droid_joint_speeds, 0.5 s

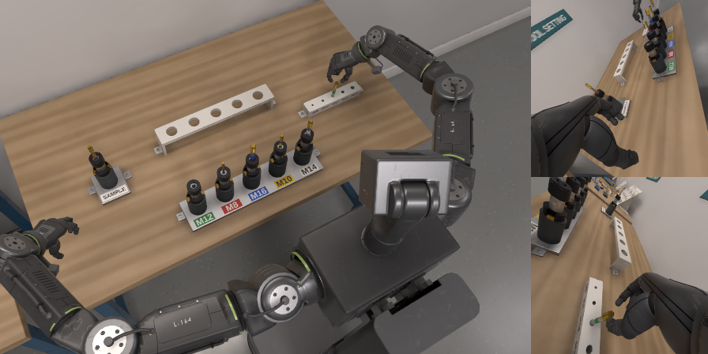R joints 85 50 -101 55 132 -58 -70, 614 -342 116, 0 0 -100, 50 87 0, 12, tips 13 22 104, 13 56 105, 5 37 61, -8 34 55, -18 33 50. L joints 121 86 -126 67 129 -73 -72, 444 564 202, 0 0 -100, -70 71 0, 51, tips 13 -8 105, 20 -71 105, 5 -71 106, -8 -34 56, -18 -33 50. Torso joints 774. Base. Camera -79 367 1284, 38 -26 -89, -48 -87 5

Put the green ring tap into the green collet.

[-0.08, -0.03, 0.04, -0.06, 0.00, 0.02, -0.05, 0.83, 0.002, -0.001, 0.001, 0.002, 0.000, 0.000, 0.000, 0.000, 0.000, 0.000, 0.000, -0.001, 0.000, 0.000, -0.001, 0.00, 0.00, 0.00, 0.00, 0.00, 0.00, 0.00, 0.36, 0.000, 0.000, 0.000, 0.000, 0.000, 0.000, 0.000, 0.000, 0.000, 0.000, 0.000, 0.000, 0.000, 0.000, 0.000, 0.000, 0.000, 0.000, 0.000]
